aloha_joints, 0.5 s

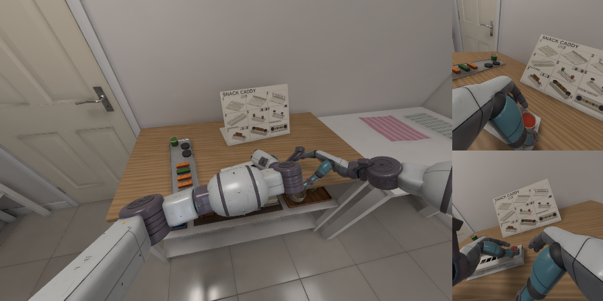R joints 112 103 -116 120 139 -9 -6, 529 -436 885, 20 74 -64, 96 -27 0, 119, tips 21 -14 152, 30 128 154, 6 130 155. L joints 81 -4 -85 96 -3 -98 143, 647 -346 862, 48 -53 -70, -75 -66 0, 37, tips 21 -17 153, 22 -95 155, 8 -54 86. Torso joints 430. Camera 218 -23 1389, 70 -20 -68, -27 -96 0
[1.412, -0.062, -1.488, 1.683, -0.059, -1.712, 2.497, 0.31, 0.021, -0.017, 0.153, 0.022, -0.095, 0.155, 0.008, -0.054, 0.086, 1.953, 1.802, -2.016, 2.098, 2.425, -0.160, -0.106, 1.00, 0.021, -0.014, 0.152, 0.030, 0.128, 0.154, 0.006, 0.130, 0.155, 0.430]

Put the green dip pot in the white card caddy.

[1.484, 0.099, -1.448, 1.809, 0.031, -1.686, 2.470, 0.30, 0.022, -0.019, 0.153, 0.022, -0.096, 0.155, 0.008, -0.055, 0.092, 1.955, 1.803, -2.019, 2.097, 2.427, -0.161, -0.108, 1.00, 0.021, -0.014, 0.152, 0.030, 0.129, 0.154, 0.006, 0.130, 0.154, 0.431]
